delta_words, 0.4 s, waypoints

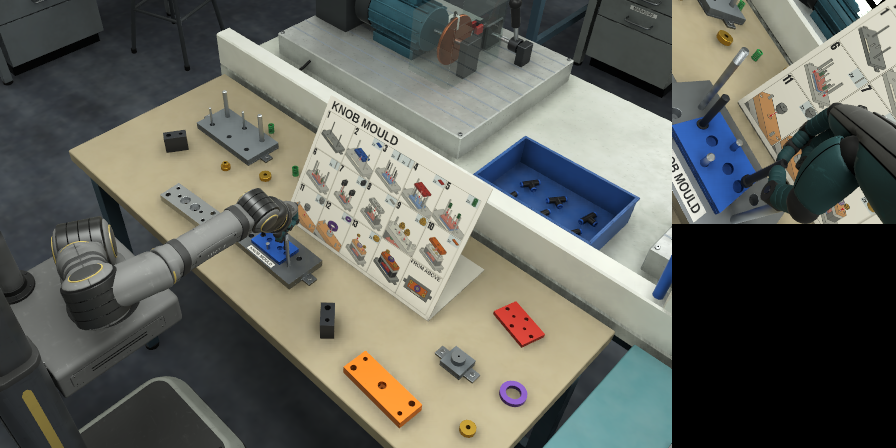R -98 1065 1018, 2 100 7, 44 -7 90, 0, tips 15 29 90, 15 46 92, 6 35 58. Base. Camera 1151, 0 71 70, 100 0 0

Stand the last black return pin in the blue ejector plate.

R down 9 near 1t500503499i500498499m500500500 B500500500
